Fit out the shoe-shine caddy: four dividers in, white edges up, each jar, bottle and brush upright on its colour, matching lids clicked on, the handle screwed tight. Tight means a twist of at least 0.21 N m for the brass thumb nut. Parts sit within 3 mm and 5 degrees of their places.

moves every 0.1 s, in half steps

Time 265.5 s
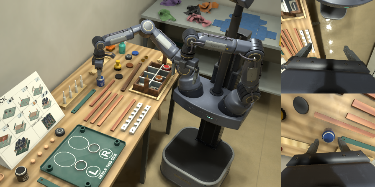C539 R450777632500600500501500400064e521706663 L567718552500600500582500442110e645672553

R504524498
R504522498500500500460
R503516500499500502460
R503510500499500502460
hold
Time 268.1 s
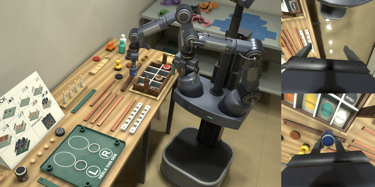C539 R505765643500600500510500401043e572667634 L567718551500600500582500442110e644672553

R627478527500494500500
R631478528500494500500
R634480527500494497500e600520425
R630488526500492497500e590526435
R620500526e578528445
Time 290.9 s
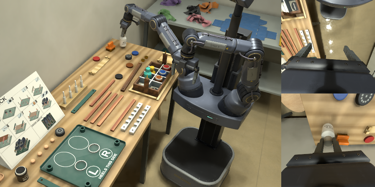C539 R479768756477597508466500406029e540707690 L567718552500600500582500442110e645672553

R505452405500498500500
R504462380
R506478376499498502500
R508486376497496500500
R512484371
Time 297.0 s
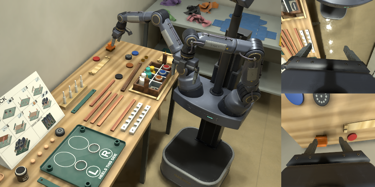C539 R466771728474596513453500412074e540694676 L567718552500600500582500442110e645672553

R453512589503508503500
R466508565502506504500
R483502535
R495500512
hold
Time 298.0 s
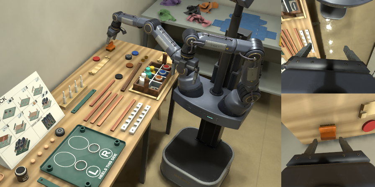C539 R456778746473595516449500414074e531713685 L567718552500600500582500442110e645672553

R501520498
R503510500500498500460
R503506500500498500460
R503502500500500500460
R503500500
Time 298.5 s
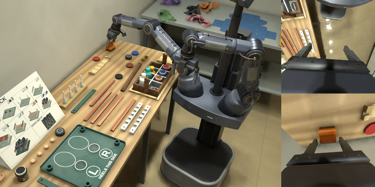C539 R455782745473595516450500414068e530714686 L567718552500600500582500442110e645672553

R503498500500500500460
R503498500500500500460
R503498500500500500490
R503498500500500500490
R503498500500500500490
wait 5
R508474494
R519452487500502500500
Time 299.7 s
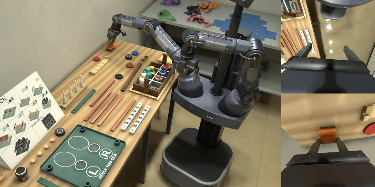C539 R456780745473595516450500414055e531712685 L567718552500600500582500442110e645672553

R542452470500514500500
R563464451500526500500
R577472437500534500500
R591480427500542500500
R603488419498550499500e559416424
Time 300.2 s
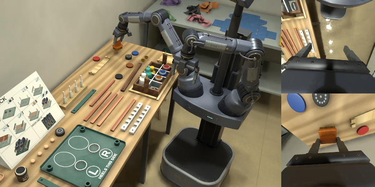C539 R473771731477595523429500430055e542688670 L567718552500600500582500442110e645672553

R607490418498552499500
R609490414498554499500
R605490416498552499500
R609492414498554499500
R608492416498554499500
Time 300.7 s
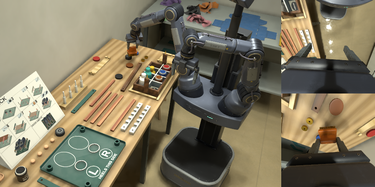C539 R501769708491595530404499472055e561672651 L567718552500600500582500442110e644672553

R607490418498552499500
R607490418498552499500e575478446
R607490418498552499500e573484442
R605490419498552499500e572490440
R596490424498548499500e568496442
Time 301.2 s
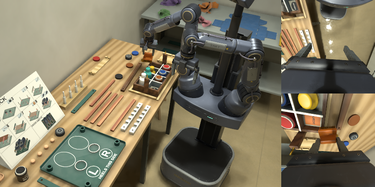C539 R530767686505595531402499521055e582666636 L567718552500600500582500442110e644672553

R577488440500540497500
R552490460500528497500
R526496482
R508502496
hold
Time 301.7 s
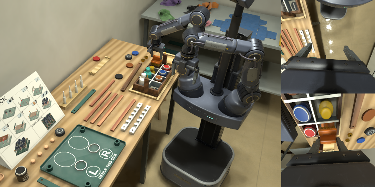C539 R541765677513595529409500541055e591666628 L567718551500600500582500442110e644672553

hold
hold
R500514500
R500532500499498502500
R502544501
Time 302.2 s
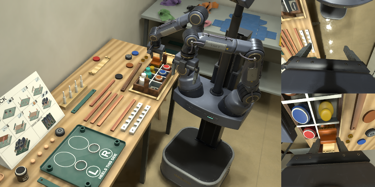C539 R541769677512595529408500540055e588666630 L567718552500600500582500442110e644672553

R502546501
R502536501
R503524500
R501516498
R503512500500500500511
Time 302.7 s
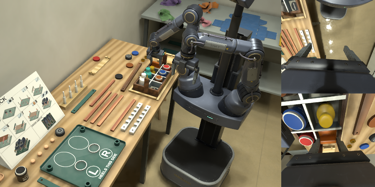C539 R541778677512595529408500540055e582666634 L567718552500600500582500442110e644672553

R503508500
hold
hold
hold
hold
R500474500
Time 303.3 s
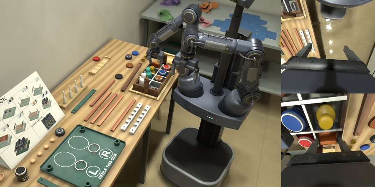C539 R541779677512595529408500540066e581666635 L567718552500600500582500442110e644672553

R494446495
R471426475500496500500
R447424455499490502497
R422444437496476502500
R409472428492462501500
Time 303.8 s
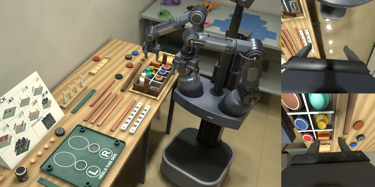C539 R530763668509595529405500531066e589666632 L567718551500600500582500442110e644672553

R399494422489452501500
R400506420487450502500
R401512421490452502500
R400512420489452501500
R400512420490452499500
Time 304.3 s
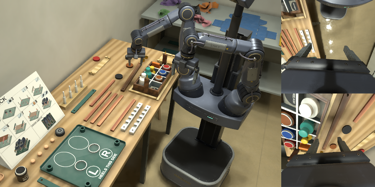C539 R503764647498598521401501487063e571668646 L567718552500600500582500442110e644672553

R401512421490452499500
R403514423490452499500
R400514420488452498500e391556533
R403512423490452497500
R404512424493452496500
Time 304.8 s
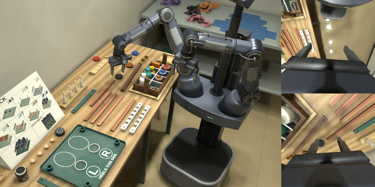C539 R475768625494599510416501445063e543681655 L567718552500600500582500442110e644673553

R403512420493452496500
R401512421494452495500
R403510426494454495500e401596456
R406512425494454495500e408602438
R426510442497462495500
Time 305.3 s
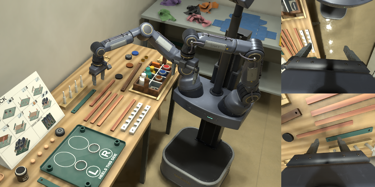C539 R448771604498600501448500414063e515706646 L567718552500600500582500442110e645672553

R451506459498474496500
R476502479498488499500
R494498495499496502500
R502496501
hold
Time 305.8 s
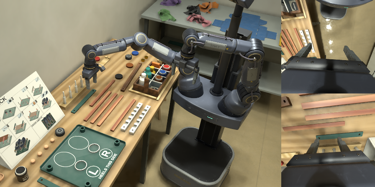C539 R441772598500600500460500409063e510714637 L567718552500600500582500442110e645672553

hold
B503501500
B509502500
B517504500
B524506500
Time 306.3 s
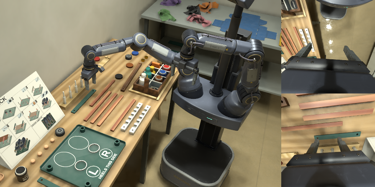C539 R440772595500600500459500409063e508714633 L566718548500600500582500442110e643672549

B530507500
B536509500
B541510500
B546511500
B552513500
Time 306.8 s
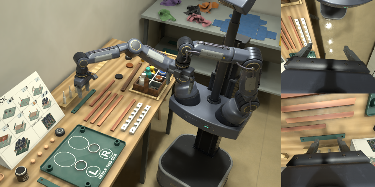C539 R432772575500600500459500409063e501714614 L558718529500600500582500442110e635672530

B557514500
B561515500
B564515500
B567516500
B568517501
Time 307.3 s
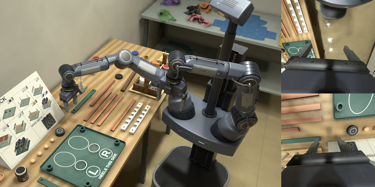C539 R419772543500600500459500409063e488714582 L545718497500600500582500442110e623672498

B569517501
B570517500
B569517500
B569517500
B569516500
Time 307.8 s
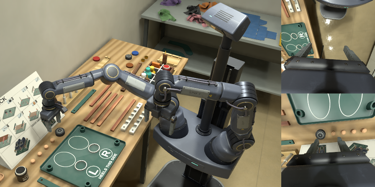C539 R405772507500600500459500409063e473714545 L531718460500600500582500442110e608672461

B566516500
B563516500
B559514500
B556513501
B553513501
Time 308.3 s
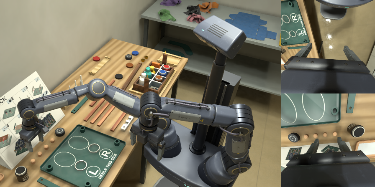C539 R392772474500600500460500409063e461713513 L518718428500600500582500442110e596672429

B547512500
B541510500
B535508500
B530507500
B523506500
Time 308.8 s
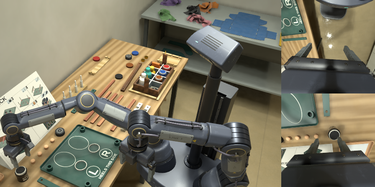C539 R384772453500600500460500409063e452714492 L510718407500600500582500442110e588672408

B517504500
B509502500
hold
hold
hold
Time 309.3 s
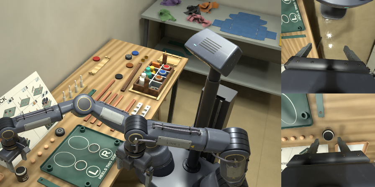C539 R382772449500600500460500409063e451714488 L508718403500600500582500442110e586672404

hold
hold
hold
hold
R503514500
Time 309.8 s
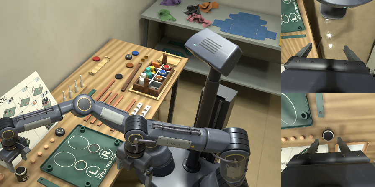C539 R382773449500600500460500409063e451714487 L508718402500600500582500442110e586672404

R503532500
R504540501
R504534501500500500460
R504524501500500500460
R503512500500500500460
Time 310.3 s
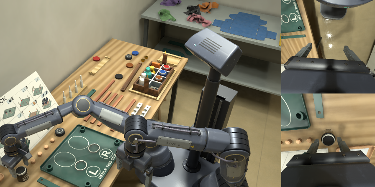C539 R382782449500600500460500409063e450716489 L508718402500600500582500442110e586672404

R503504500
hold
R503496500500500500460
R503496500500500500490
R503496500499500502490
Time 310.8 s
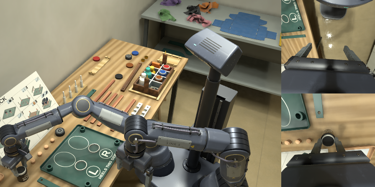C539 R382782448500600500460500409043e449716489 L508718402500600500582500442110e586672404

R503496500499500502490
hold
hold
hold
R509474502503500500500
R520448507503498500500
